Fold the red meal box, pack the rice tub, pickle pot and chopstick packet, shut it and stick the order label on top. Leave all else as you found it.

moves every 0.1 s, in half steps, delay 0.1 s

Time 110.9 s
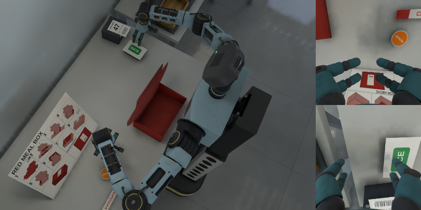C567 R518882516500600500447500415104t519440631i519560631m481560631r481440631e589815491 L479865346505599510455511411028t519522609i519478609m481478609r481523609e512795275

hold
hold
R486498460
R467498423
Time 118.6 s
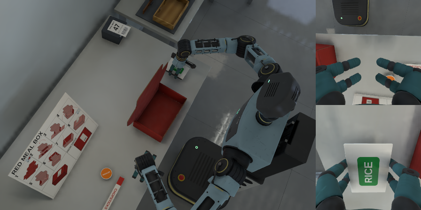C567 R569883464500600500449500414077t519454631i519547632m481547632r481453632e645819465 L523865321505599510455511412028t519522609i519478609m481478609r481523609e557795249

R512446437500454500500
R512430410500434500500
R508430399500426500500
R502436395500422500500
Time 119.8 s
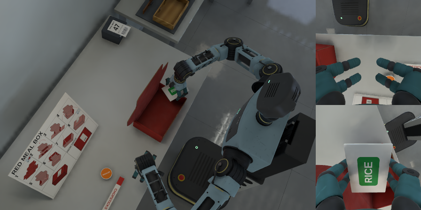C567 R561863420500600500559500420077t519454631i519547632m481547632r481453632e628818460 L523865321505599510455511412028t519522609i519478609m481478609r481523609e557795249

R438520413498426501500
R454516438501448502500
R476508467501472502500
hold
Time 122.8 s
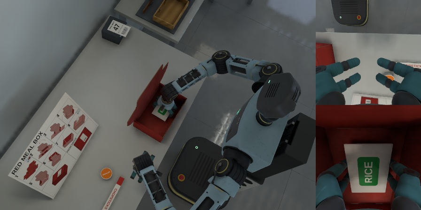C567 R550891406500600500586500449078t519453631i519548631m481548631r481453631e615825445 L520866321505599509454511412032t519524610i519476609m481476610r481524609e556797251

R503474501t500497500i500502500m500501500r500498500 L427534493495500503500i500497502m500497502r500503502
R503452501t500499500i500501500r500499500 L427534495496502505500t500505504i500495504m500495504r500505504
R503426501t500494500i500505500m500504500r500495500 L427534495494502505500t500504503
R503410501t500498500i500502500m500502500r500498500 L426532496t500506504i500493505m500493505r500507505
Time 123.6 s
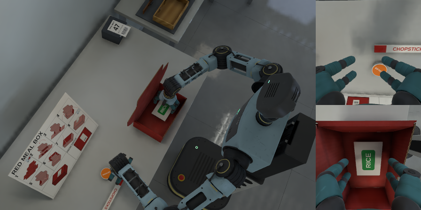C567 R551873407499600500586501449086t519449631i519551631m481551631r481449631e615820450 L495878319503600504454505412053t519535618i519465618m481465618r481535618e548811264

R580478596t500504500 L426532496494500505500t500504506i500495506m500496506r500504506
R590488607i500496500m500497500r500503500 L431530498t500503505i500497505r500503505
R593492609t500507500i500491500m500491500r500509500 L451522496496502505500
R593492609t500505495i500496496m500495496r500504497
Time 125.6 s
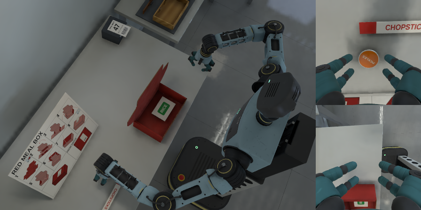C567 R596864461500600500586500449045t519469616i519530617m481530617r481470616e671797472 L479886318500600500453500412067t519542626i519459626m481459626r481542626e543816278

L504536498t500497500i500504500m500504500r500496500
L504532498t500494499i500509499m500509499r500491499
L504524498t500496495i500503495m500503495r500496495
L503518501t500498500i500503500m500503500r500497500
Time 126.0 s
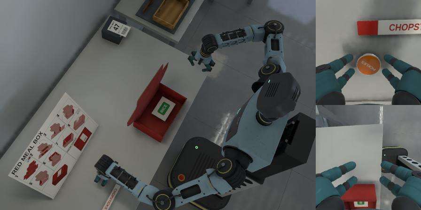C567 R596864461500600500586500449047t519468616i519532616m481532616r481468616e671797472 L479893317500600500453500412058t519538625i519463626m481463626r481537626e543818280

L503514501t500501497i500499494m500499494r500501494
L502514499t500496493i500503493m500503493r500497493
L502510499t500496493r500497493
L502506499t500495494i500504494m500504494r500496494
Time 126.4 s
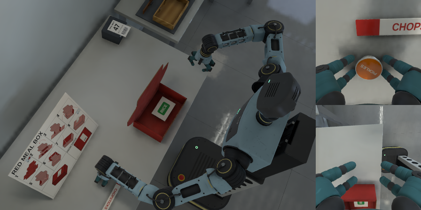C567 R596864461500600500586500449047t519468616i519532616m481532616r481468616e671797472 L479896318500600500453500412056t519537622i519464621m481464621r481536621e543819281

L502504499t500494494i500506494m500506494r500494494
Lt500499499i500501499m500502499r500499499
Lt500496498i500505498m500506498r500494498
Lt500499500i500501500m500502500r500499500
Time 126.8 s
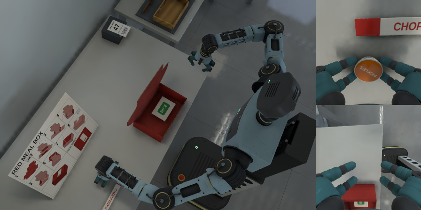C567 R596864461500600500586500449047t519468616i519532616m481532616r481468616e671797472 L479897318500600500453500412043t519530614i519470615m481470614r481530615e543819282

L502498499t500496498i500505498m500505498r500495498
Lt500496498i500507497m500507497r500493497
Lt500495498i500508497m500508497r500492497
Lt500496498i500506497m500508496r500492496
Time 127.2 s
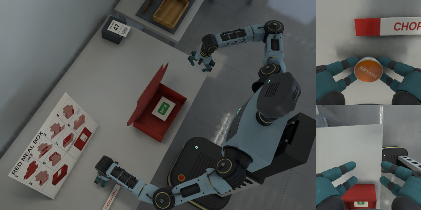C567 R596864461500600500586500449047t519468616i519532616m481532616r481468616e671797472 L479897318500600500453500412036t519527613i519474613m481473614r481528614e543819282

Lm500507497
Lr500493497
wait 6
L504478498
L504460500
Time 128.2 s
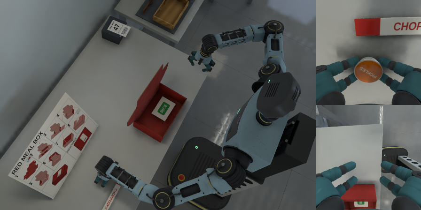C567 R596864461500600500586500449047t519468616i519532616m481532616r481468616e671797472 L479897318500600500453500412035t519526612i519475613m481473613r481527613e543819282

L508448503500502500500
L517446511500506500500
L539448531500520500500
L565452554500534500500i500504499
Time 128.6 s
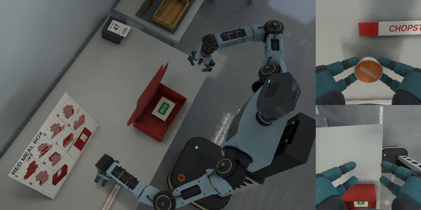C567 R596864461500600500586500449047t519468616i519532616m481532616r481468616e671797472 L480890318500600500452500412035t519526612i519475613m481473613r481527613e543817278

L585456573499548498500
L596460583501556497500e502492487
L598462588501560497500
L599464590501564497500
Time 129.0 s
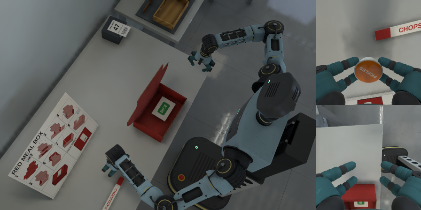C567 R596864461500600500586500449047t519468616i519532616m481532616r481468616e671797472 L492882329499600500433499426035t519526612i519475613m481473613r481527613e545816274

L597464591501566497500
L597466594499570498500
L594470597500572500500
L590472599502576499500
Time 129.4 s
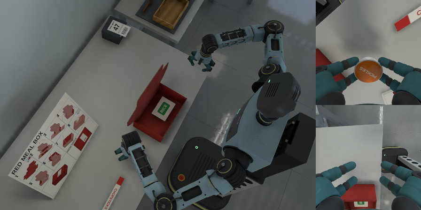C567 R596864461500600500586500449047t519468616i519532616m481532616r481468616e671797472 L508877343500600499411500455035t519526612i519475613m481473613r481527613e544816276

L586476604502578499500
L583478606501578497500
L578482610500576500500
L573486613500576500500
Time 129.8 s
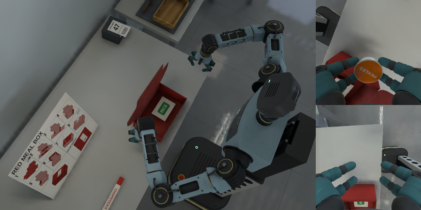C567 R596864461500600500586500449047t519468616i519532616m481532616r481468616e671797472 L523873360500600500400500498035t519526612i519475613m481473613r481527613e541818286

L569492615500576500500
L561496612502572499500
L544498581502550499500
hold
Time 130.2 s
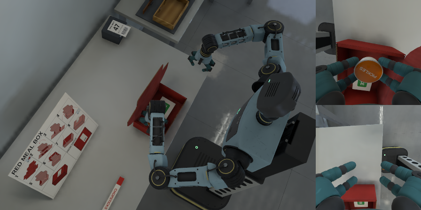C567 R596864461500600500586500449047t519468616i519532616m481532616r481468616e671797472 L534871380500600499409500540035t519526612i519475613m481473613r481527613e540820303

Lm500507497
hold
hold
hold
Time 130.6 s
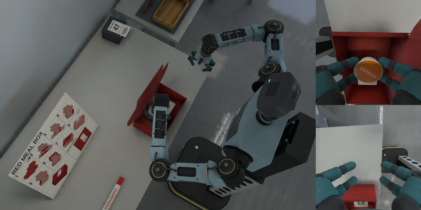C567 R596864461500600500586500449047t519468616i519532616m481532616r481468616e671797472 L537871385500600500414500551035t519526612i519475613m481473613r481527613e540820309

hold
hold
L499500498
hold
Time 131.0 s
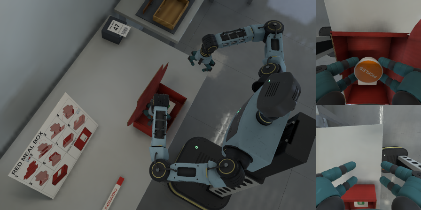C567 R596864461500600500586500449047t519468616i519532616m481532616r481468616e671797472 L537871385500600500414500551035t519526612i519475613m481473613r481527613e540820308

hold
hold
L501522497500502500500
L501548497
L500570496
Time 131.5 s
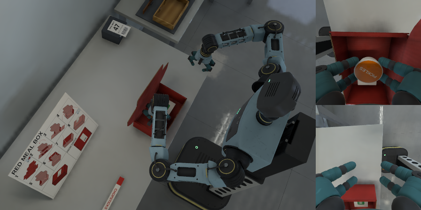C567 R596864461500600500586500449047t519468616i519532616m481532616r481468616e671797472 L537872385500600500414500551035t519526612i519475613m481473613r481527613e540820309

L500578496
L501580497
L501576497
L501566497
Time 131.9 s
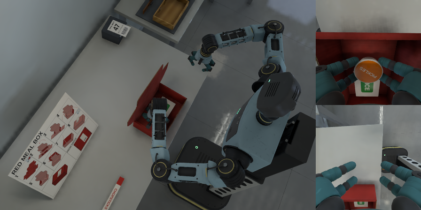C567 R596864461500600500586500449047t519468616i519532616m481532616r481468616e671797472 L537886385500600499414501551035t519526612i519475613m481473613r481527613e543825309

L501556497
L501542497
L501530497
hold
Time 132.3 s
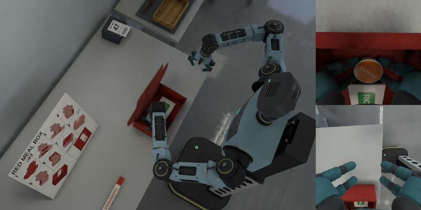C567 R596864461500600500586500449047t519468616i519532616m481532616r481468616e671797472 L537894385500600500414501551035t519526612i519475613m481473613r481527613e545827310

hold
hold
L501500497i500504498
hold
hold
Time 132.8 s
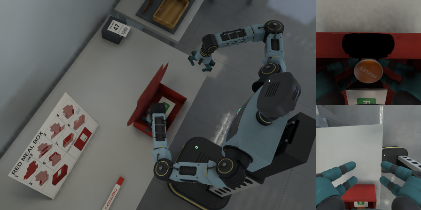C567 R596864461500600500586500449047t519468616i519532616m481532616r481468616e671797472 L537897385500600500414500551035t519526612i519475613m481473613r481527613e545827310

L501496497t500499500i500502500m500503499r500497499
L501494497t500499500i500500501m500501500r500499500
L502492499t500503502i500496503m500496503r500504503
L502486499t500501501i500498502m500498502r500502502
L501470497t500504504i500495504m500495504r500505504
L501452497t500501501i500499501m500499501r500501501
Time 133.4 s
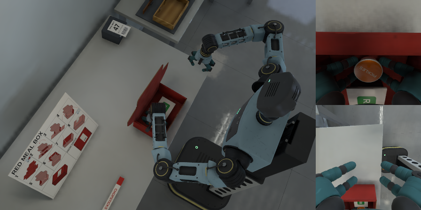C567 R596864461500600500586500449047t519468616i519532616m481532616r481468616e671797472 L537896385500600500414500551039t519528614i519472615m481471615r481530615e545827310

L501430497t500509507i500492506m500493507r500507506
L501416497t500508506i500492505m500494505r500506505
L498404496500498500500t500508505m500494504r500506504
L497402490500492500500t500503501i500496501m500497500r500503501
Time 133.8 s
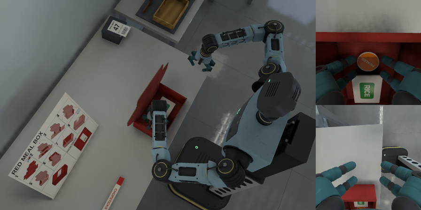C567 R596864461500600500586500449047t519468616i519532616m481532616r481468616e671797472 L537886385500600500414500551053t519535620i519466620m481465620r481535620e543824309

L487418471500474500500
L477444451500454500500i500500499m500500499r500499500
L466468432499436498500t500500499i500500499m500500499r500500499
L461486421499424498500i500501500m500501500r500499500
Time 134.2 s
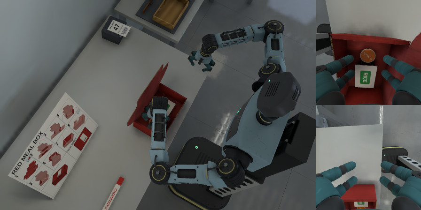C567 R596864461500600500586500449047t519468616i519532616m481532616r481468616e671797472 L535872382499600500408499540059t519538621i519462621m481462621r481538621e540820305

L459496413499416498500t500497499i500505499m500505499r500495499
L458500411500414500500t500499500i500500499m500500499r500500499
L458504411498414501500t500497499i500504499m500504499r500496499
L457506414498414501500t500500499i500498500m500498500r500502499
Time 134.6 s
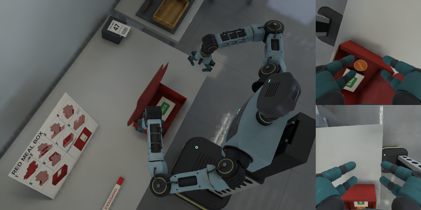C567 R596864461500600500586500449047t519468616i519532616m481532616r481468616e671797472 L527870367500600501401500489056t519536620i519465620m481465620r481536620e542820290

L458508416500414500500t500498499i500503499m500503499r500498499
L458508416500414500500t500501500i500498500m500498500r500502500
L460510415500414500500t500498499i500503499m500503499r500497499
L461512417500414500500t500500499i500498499m500498499r500501499e516484444
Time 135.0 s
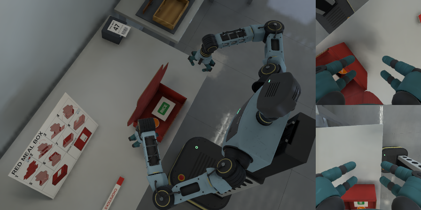C567 R596864461500600500586500449047t519468616i519532616m481532616r481468616e671797472 L521871355500600501414500448054t519535619i519465619m481465619r481535620e544820281

L461516417498414501500t500498499i500503499m500503499r500497499
L459516418498414501500t500500499i500499499m500499499r500501499
L460520415500414500500t500498499i500503499m500503499r500497499
L458520416500414500500t500500499i500499499m500499499r500501499
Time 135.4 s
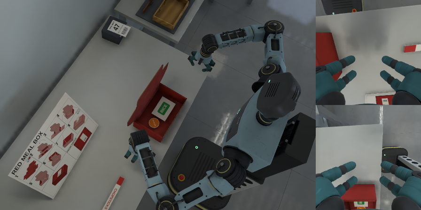C567 R596864461500600500586500449047t519468616i519532616m481532616r481468616e671797472 L514874341500600500450500414052t519534618i519466619m481466618r481534619e547817272

L457524414500414500500t500498499i500503499m500503499r500497499
L457526414500414500500t500500499i500499499m500499499r500501499
L458528411500416500500t500498499i500503499m500503499r500497499
L457528410498416501500t500500499i500499499m500499499r500501499
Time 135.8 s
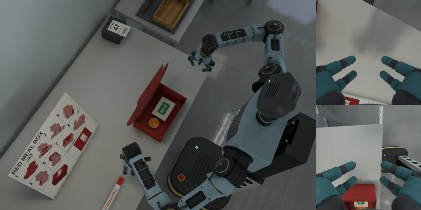C567 R596864461500600500586500449047t519468616i519532616m481532616r481468616e671797472 L505878326500600500504500400050t519533617i519467617m481467617r481533617e551814263

L455530406498414501500t500498499i500503499m500503499r500497499
L454532404498414501500t500500499i500500499m500500499r500500499
L452534403501414502500t500498499i500503499m500503499r500497499
L452538401501414502500t500499499i500500499m500500499r500500499
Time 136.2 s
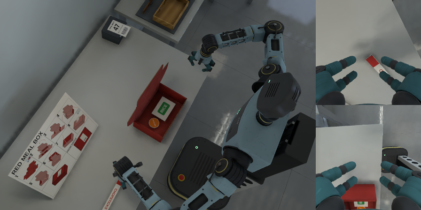C567 R596864461500600500586500449047t519468616i519532616m481532616r481468616e671797472 L498883312501600500545500411047t519532616i519468616m481468616r481532617e553813260

L452540399498414501500t500498499i500503499m500503499r500497499
L454540404498420501500t500495499i500506498m500506498r500494498
L468530431498442501500t500499499i500501499m500501499r500499499
Li500499498r500500498
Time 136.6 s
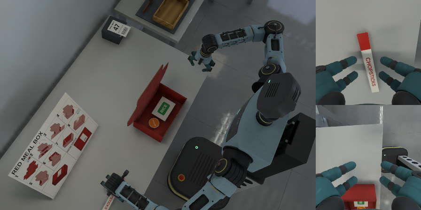C567 R596864460500600500586500449047t519468616i519532616m481532616r481468616e671797472 L490890296501600500582500443042t519530615i519471615m481471615r481529615e554814260

Li500498499m500498499r500502499
L501500497
hold
hold
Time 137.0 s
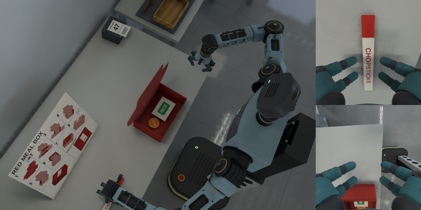C567 R596864460500600500586500449047t519468616i519532616m481532616r481468616e671797472 L487892291500600500589500455043t519530614i519471614m481471614r481529614e554815260

L502514499500498500500
L501528497500496500500i500501500m500501500r500499500
L503534496t500497499i500504499m500504499r500496499
L502530499t500497497i500503497m500503497r500497497
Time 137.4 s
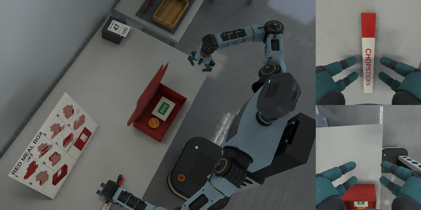C567 R596864460500600500586500449047t519468616i519532616m481532616r481468616e671797472 L487895291501600500590499456042t519530614i519471614m481471614r481529614e554816261

L503520501t500499499i500502499m500502499r500498499
L502512499t500497499i500505498m500505498r500495498
Lt500500499i500500499m500500499r500500499
Lt500498498i500503498m500503498r500497498
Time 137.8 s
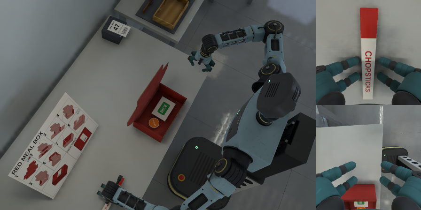C567 R596864460500600500586500449047t519468616i519532616m481532616r481468616e671797472 L487898291500600500590499456034t519526612i519475612m481475611r481525612e554818263

Lt500496497i500505497m500505497r500495497
Lt500495498i500506497m500507497r500494497
L503500501t500495497i500506496m500507496r500494496
L503500501t500501500i500497500m500497500r500503500
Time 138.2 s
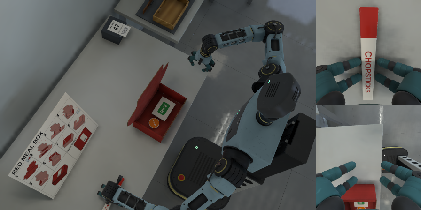C567 R596864460500600500586500449047t519468616i519532616m481532616r481468616e671797472 L487899291500600500590500456027t519522609i519479609m481480609r481521609e554818263

Lm500495501
Lt500503501m500494501r500505501
Lm500497501
Lt500495500i500505500m500505500r500495500
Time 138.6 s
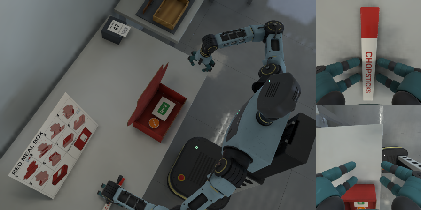C567 R596864460500600500586500449047t519468616i519532616m481532616r481468616e671797472 L487899291500600500590500456031t519524609i519476609m481476609r481524609e554818263

Li500505500m500505500r500490500
Lt500495500i500505500m500505500r500493500
Lt500495500i500505500m500505500r500495500
Lt500499499i500502499m500502499r500499499
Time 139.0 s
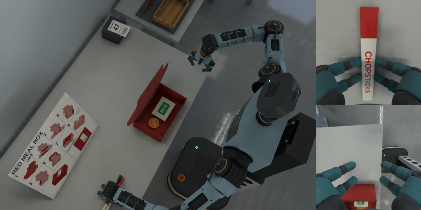C567 R596864460500600500586500449047t519468616i519532616m481532616r481468616e671797472 L487899291500600500590500456022t519519610i519480610m481480610r481519610e554818263

L502500499t500498498i500505497m500505497r500496497
Lt500496496i500507495m500507495r500493495
hold
Lt500496498r500494496
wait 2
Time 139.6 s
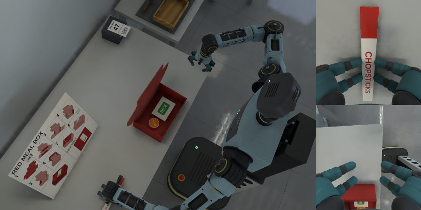C567 R596864460500600500586500449047t519468616i519532616m481532616r481468616e671797472 L487899291500600500590500456021t519518608i519481609m481481609r481518609e554818263

hold
hold
L503498501
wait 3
L502480499
L503462501
L505448506
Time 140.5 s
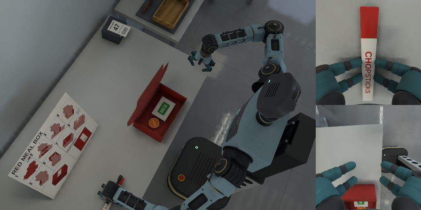C567 R596864460500600500586500449047t519468616i519532616m481532616r481468616e671797472 L488898291500600500590500456021t519518608i519481608m481481609r481518609e554817262

L511444517
L525448543
L540450572500502500500e499482489
L552456595
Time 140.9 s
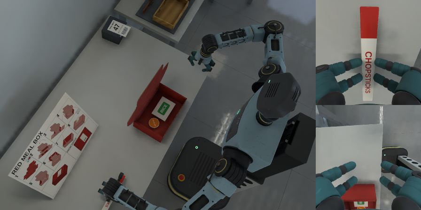C567 R596864460500600500586500449047t519468616i519532616m481532616r481468616e671797472 L490889295500600500590500456021t519518608i519481608m481481609r481518609e554813259

L560458606
L564462613502502499500
L565464615
L563466616502504499500
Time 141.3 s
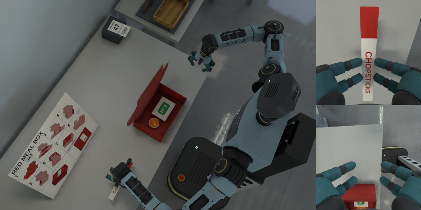C567 R596864461500600500586500449047t519468616i519532616m481532616r481468616e671797472 L498883310500600499589500455021t519518608i519481608m481481608r481518609e553813259

L564468618
L564470618
L566472617500502500500
L565474615500504500500
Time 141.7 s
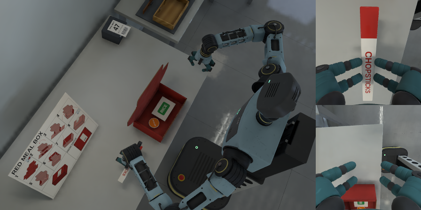C567 R596864461500600500586500449047t519468616i519532616m481532616r481468616e671797472 L510877332500600500589500454021t519518608i519481608m481481608r481518609e550820269

L565476615
L566480617
L564482618502502499500
L564486618502504499500
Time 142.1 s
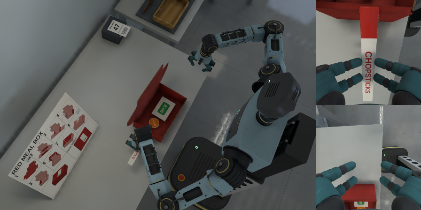C567 R596864461500600500586500449047t519468616i519532616m481532616r481468616e671797472 L520874349500600499588500452021t519518608i519481608m481481608r481518609e548825279

L566490617
L567492619
L566494617501502502500
L566498617501504502500
